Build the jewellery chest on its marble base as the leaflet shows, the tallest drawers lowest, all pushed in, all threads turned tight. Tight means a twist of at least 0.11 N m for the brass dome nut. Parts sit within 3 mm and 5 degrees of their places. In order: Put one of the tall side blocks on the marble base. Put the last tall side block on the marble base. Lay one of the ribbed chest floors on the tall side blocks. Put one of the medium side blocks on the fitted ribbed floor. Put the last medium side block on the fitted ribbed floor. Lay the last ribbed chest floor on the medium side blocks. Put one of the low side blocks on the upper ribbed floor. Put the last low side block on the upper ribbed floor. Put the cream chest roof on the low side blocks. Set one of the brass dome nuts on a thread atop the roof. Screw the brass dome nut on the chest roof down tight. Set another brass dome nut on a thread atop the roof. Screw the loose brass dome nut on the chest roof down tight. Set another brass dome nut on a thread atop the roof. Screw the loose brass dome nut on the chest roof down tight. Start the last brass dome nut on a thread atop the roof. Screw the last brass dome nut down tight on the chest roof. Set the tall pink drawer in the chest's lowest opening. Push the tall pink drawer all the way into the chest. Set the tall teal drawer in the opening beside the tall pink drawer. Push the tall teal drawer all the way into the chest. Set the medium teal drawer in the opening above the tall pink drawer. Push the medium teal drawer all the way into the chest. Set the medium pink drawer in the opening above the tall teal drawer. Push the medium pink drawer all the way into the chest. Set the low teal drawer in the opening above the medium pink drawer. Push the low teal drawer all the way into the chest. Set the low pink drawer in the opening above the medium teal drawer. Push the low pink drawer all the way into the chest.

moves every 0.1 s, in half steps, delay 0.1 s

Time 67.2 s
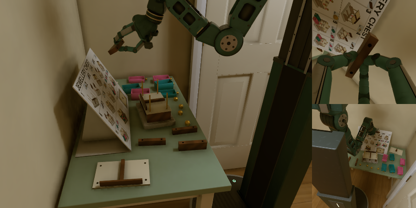C529 R466550458414548515451413494007t500477652i506503647m494503648e561545438

R506494546549476482500i492480490m514477484
R509498544545474478500i492480490m514477484
R509502542543474473500i492480490m514477484
R509504540543472473500i492480490m514477484
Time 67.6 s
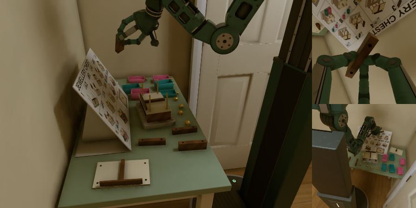C529 R468549468418555516444429456007t500477652i506504647m494503648e558544439

R505504538543470473500i492480489m514477484
R507508534541470473500i492480489m514478484
R511514528537468469500i493480489m514478484
R517524523531468465500i493480489m514478484
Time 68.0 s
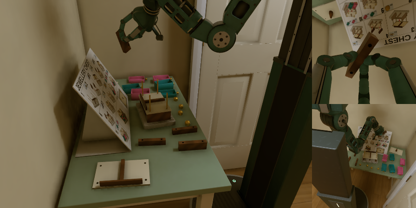C529 R469551476426566517446459426007t500477652i506504647m494503648e556543440

R523530517527468463500i493480490m514478484
R530536511523468459500i492480490m514477484
R538540505517468457500i493480490m514477484
R542542499512468454500i493480490m514477484
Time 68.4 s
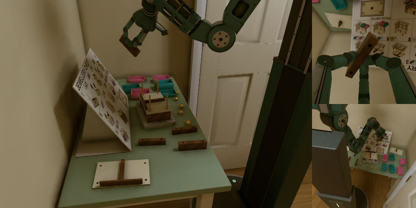C529 R475558479444582515459488410008t500477652i506504647m494503648e556542441

R548544498508468452500i492480490m514477484
R550542494506468454500i492480490m514477484
R552542490502466454500i492480490m514477484
R548544488499462456500i492480490m514477484
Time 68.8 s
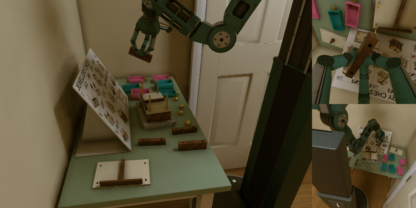C529 R486568478472595509481504402008t500477652i506504647m494503648e556543441

R544546490497460458500i492480490m514477484
R532552489497458466500i492480490m514477484
R512560490499458478500i492480490m514477484
R498560494498464488500i493480490m514477484
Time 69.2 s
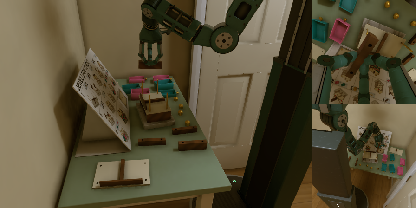C529 R495579475497600503512504401008t500477652i506504647m494503648e558544441

R494550496500478496500i493479490m514477484
R496534498i492479490m514477484
R498514498500498502500i493479490m514477484
R500502500i493479490m514477484
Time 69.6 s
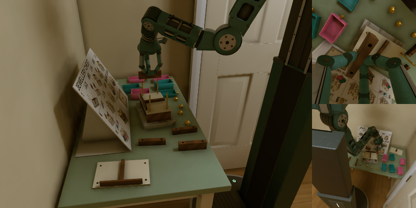C529 R494588475501600503526503403008t500477652i506504647m494503648e561545440

Ri493479490m514477484
Ri493479490m514477484
R500500500498500500500i493479490m514477484
R500502502496500498500i493479490m514477484
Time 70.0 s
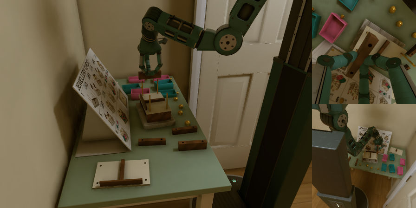C529 R494588475500600503526503403008t500477652i506504647m494503648e561545440

R500504502496500496500i493479490m514477484
R498506502496498496500i493479490m514477484
R498508502496498498500i493479490m514477484
R500508500498500500500i493479490m514477484
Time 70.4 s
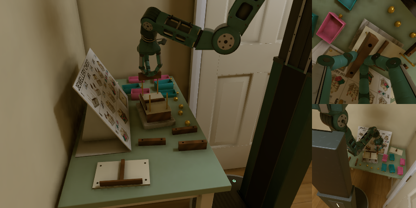C529 R494589475502600500527499404008t500477652i506504647m494503648e560544441

R502510500i493479490m514477484
R502510500i493479490m514477484
R500510500i493479490m514477484
R500510500i493479490m514477484
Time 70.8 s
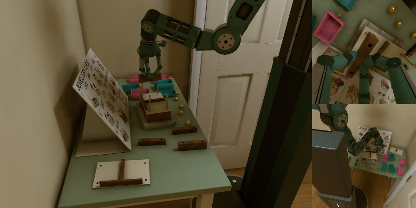C529 R494591475502600499527499404008t500477652i506504647m494503648e560544441

R500510500i493479490m514477484
R500510500i493479490m514477484
R500510500i493479490m514477484
R500510500i493479490m514477484
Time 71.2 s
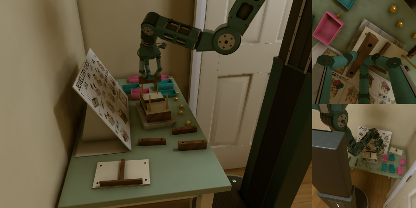C529 R494593475503600499527499404008t500477652i506504647m494503648e561545441

R500508500i493479490m514477484
Ri493479490m514477484
Ri493479490m514477484
Ri493479490m514477484
Ri493479490m514477484
R500510498i493479490m514477484
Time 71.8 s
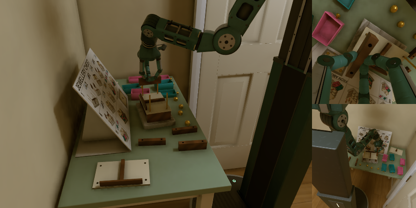C529 R494595475502600499527499404008t500477652i506504647m494503648e561545441

R500532498498500500500i493479490m514477484
R500548500i493479490m514477484
R500552500i493479490m514477484
R500544500i493479490m514477484
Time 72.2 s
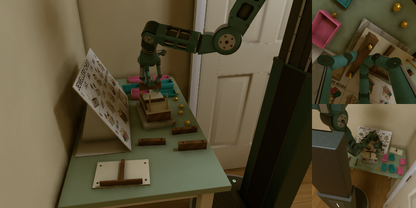C529 R494602475503600498527498404008t500477652i506504647m494503648e561545441

R500530500i493479490m514477484
R500516500t500523488i495491495m509490492
R500506500t500499500i499500500m501500500
Ri501500500m499500500
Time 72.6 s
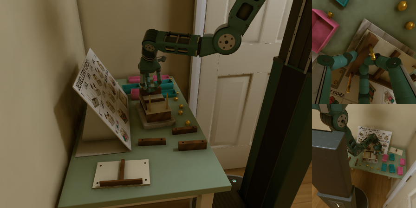C529 R494608475503600498527498404008t500477652i506504647m494503648e561545441

R500500500t500499500i501501500m499501500
Rt500499500i502501500m498501500
Ri502501500m498501500
Rt500498499i503502500m497502500
hold
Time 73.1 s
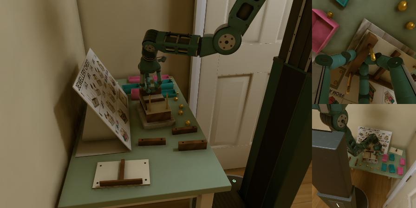C529 R494608475502600499527498404014t500473653i509505648m492505649e561545441

Ri501501500m499501500
Rt500501500i505503502m494503501
Rt500503500i508504503m491505502
Ri508505504m491505503
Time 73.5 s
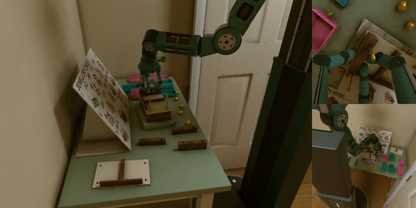C529 R494608475502600499527498404019t500472652i511507648m489506649e561545441

Ri506504503
Rm497502502
hold
R500486500
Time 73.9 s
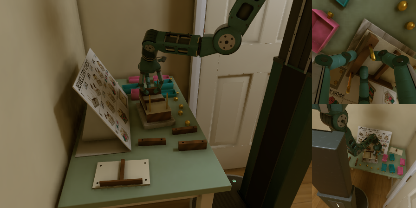C529 R494608475502600499527498404031t500475652i520511652m480511652e561545441

R500462500
R500436500t500497500i504503500m496502500
R500414498
R511410482i504502500m496502500
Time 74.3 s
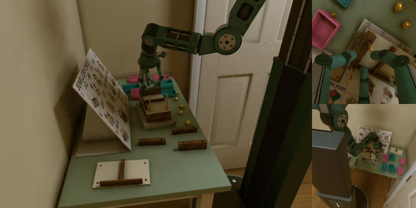C529 R494601475502600499527498404033t500474652i521512652m479512652e561545441

R527424457500502498500
R546452434500504498500
R561480420500504500500
R573502420500504500500
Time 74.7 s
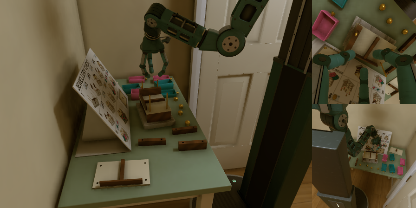C529 R499585467502600499525498403040t500472652i525514652m475514652e565546438

R581512427498506500500
R584518431498506500500
R586522435500506498500
R578526433500506498500
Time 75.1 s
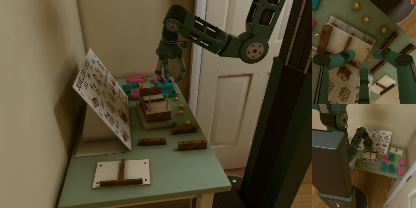C529 R516586451501600499522499402040t500472652i525514652m475514653e581550433

R567530424500508500500
R539534413498508504500
R505534406496508506500
R479534401494506508500
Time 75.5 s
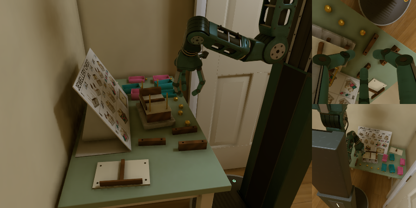C529 R530592435500600500517500401040t500472652i525514652m475514653e595550433

R469536399492506510500
R479540401492506508500
R495546404492504506500
R513554418496504500500
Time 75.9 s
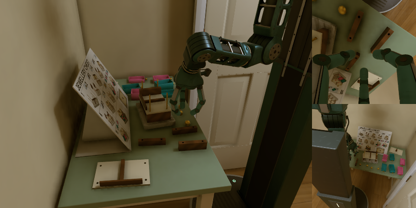C529 R525600414493600496512497401040t500472652i525514652m475514653e588550431

R530562443502504492500
R537558469504502488500
R530542493506500490500
R518524507506500492500
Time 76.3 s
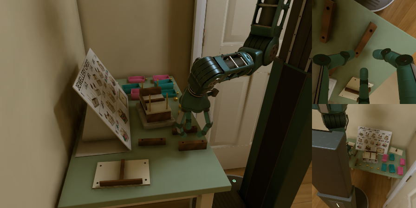C529 R531612401497600497510498400040t500472652i525514652m475514653e585550427

R508510506
hold
hold
hold
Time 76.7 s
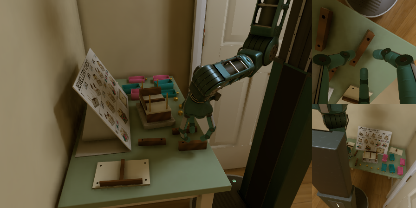C529 R533615402500600500509500400040t500472652i525514652m475514653e584550427

R500522500
R500544502
R498548502
R498540500
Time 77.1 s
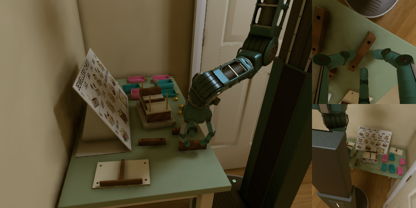C529 R533621402500600500509500400040t500472652i525514652m475514653e584550426

R500524498
hold
hold
Rt500502500i498499500m503499500
Rt500504500i496498500m504497500
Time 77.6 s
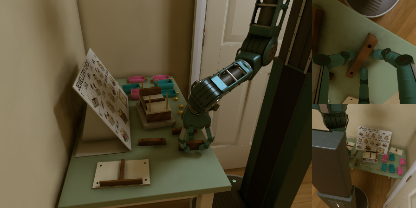C529 R533626402500600500509500400040t500472652i525514652m475514653e583550425

hold
Rt500504500i496498500m505497500
Rt500504500i496498500m504497500
Rt500504500i496498500m505497500
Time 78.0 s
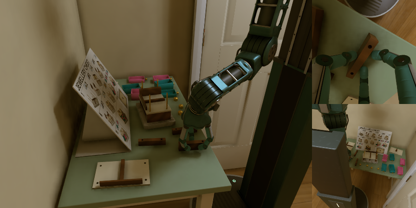C529 R533626402500600500509500400032t500476652i521512652m479512653e583550426

Rt500504500i496498500m505497500
Rt500504500i496498500m505497500
Rt500499500i496498500m501500500
Ri495497500
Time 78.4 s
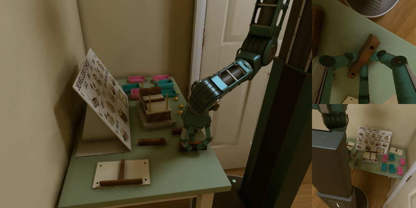C529 R533626402500600500509500400022t500479653i517510653m484509653e583550426

Ri495497500
Ri495497500
Rt500508497i492495495m509495495
Rt500521490i478487484m525486484
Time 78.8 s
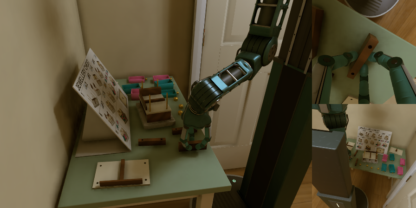C529 R533626402500600500509500400021t500477653i513507653m484509653e583550426

Rt500532481i468481470m535480471
Rt500535477i468481470m531482473
R500496500t500537476i473483475m526484477
R500484500t500536477i474483475m525484477
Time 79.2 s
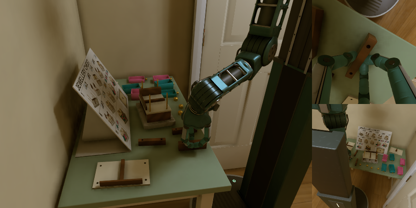C529 R533626402500600500509500400008t500477653i506503648m494503648e583550426

R500470502i474483476m525484478
R500466502i474482476m524483478
R500472500i475482476m524483478
R500484500i475481475m524483478
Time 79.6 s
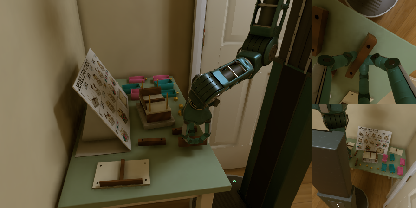C529 R533620402500600500509500400008t500477653i506503649m494503648e584550426

Ri475481475m523482478
Ri476480476m523482478
Ri476480476m523482479
R498498500498500500500i476480476m522481479
R486482498496500504500t500536476i477480476m522481479
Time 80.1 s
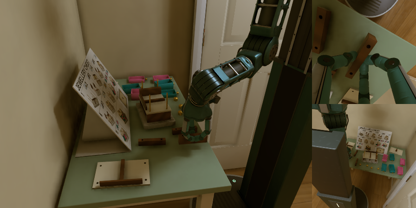C529 R533618402500600500509500400008t500477653i506503649m494503648e584550427

R472464501494498508500i477479476m522481479
R459448519496496510500t500537476i477479476m521481479
R453442540498496508500i478479476m521481479
R450440558502494502500i478479477m521481480
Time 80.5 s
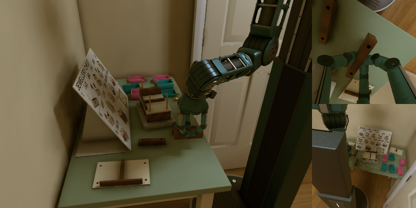C529 R528612403496600497511497401007t500477652i506503649m494503648e584550428

R454440570506492498500i478479477m520481480
R457442577508492494500t500537476i479478478m520481481
R461444579508490492500i479478478m519480481
R457444577506490494500t500537475i479478477m519480481
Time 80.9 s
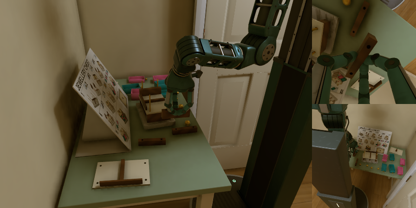C529 R518599417497600499516499401007t500477652i506503649m494503648e582550428

R455446575504492498500i480478478m518480482
R454454570502492500500i480478478m518480482
R458466563502494500500i480478478m518480482
R470490545502496500500i481477479m517480483
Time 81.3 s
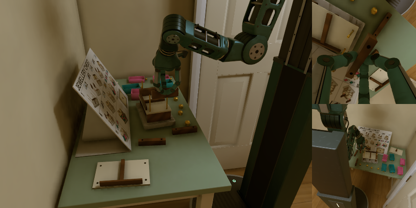C529 R508588434499600501522501403007t500477652i506503649m494503648e575549429

R483510525i481477479m517480483
R494514510i481477479m516480483
R498506502502500502500t500538474i482477479m516480483
Ri482477479m515480484
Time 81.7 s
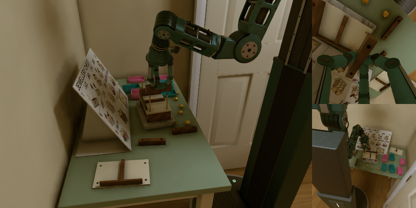C529 R504588440500600502524502403007t500477652i506503649m494503648e571548430

Ri483476480m515479484
Ri483476480m515479485
R500502500498500500500i483476480m514479485
R500506500i484476480m514479485
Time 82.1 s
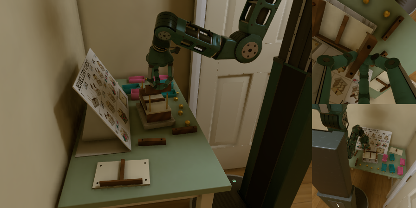C529 R504588440499600502524502403007t500477652i506503649m494503648e572548430

R500508500498500500500i484476481m513479486
R502508500496500500500i484476481m513479486
R502508500t500538473i484476481m512478486
R500508500i484476481m512478486
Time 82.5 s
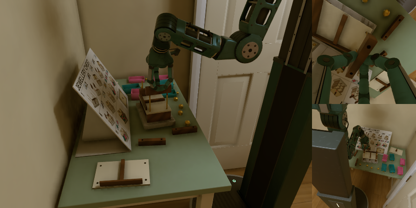C529 R504590440499600500524500403007t500477652i506503649m494503648e572548430

R500510500i484476481m512478486
R500510500i484476481m512478486
R500510500i484476481m512478486
R500510500i484476481m512478486
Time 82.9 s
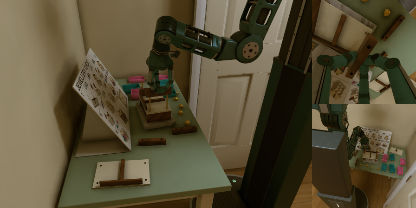C529 R504592440499600500524500403007t500477652i506503649m494503648e573549430

R500510500i484476481m512478486
R500510500i484477481m512478486
R500510500i484477481m511478486
R500508500i484477482m511478487
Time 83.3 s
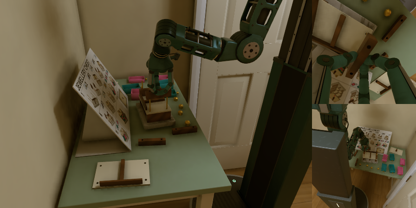C529 R504594440499600500524500403007t500477652i506503649m494503648e573549430

R500504500i484477482m511478487
Ri484477482m511478487
Ri484477482m511478487
R500500500i484477482m511478487
R500504500i484477482m511478487
R500522500498500500500i484477482m511478487
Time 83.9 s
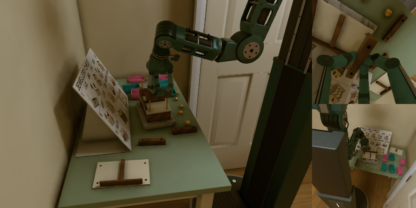C529 R504595440499600500524500403007t500477652i506503649m494503648e573549430

R500542500i484477482m511478487
R500552500i484477482m511478487
R500550500i484477482m511478487
R500538500i484477482m511478487
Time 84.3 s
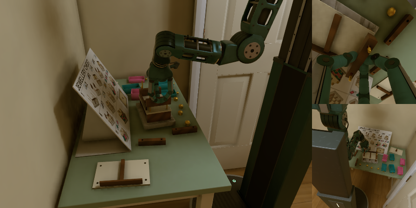C529 R504604440499600499524499403007t500477652i506503649m494503648e574549431

R500524500t500531481i485484486m511486490
R500512500t500511495i495494496m503494497
Rt500499500i501500500m499500500
Rt500499500i501501500
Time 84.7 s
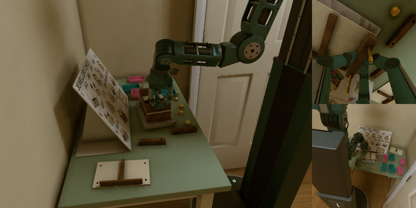C529 R504608440499600499524499403009t500476652i506504649m494504649e574549431

R502500500498500500500t500499500i502501500m498501500
Rt500499500i502501500m498501500
Rt500498499i503502500m497502500
Rt500498499
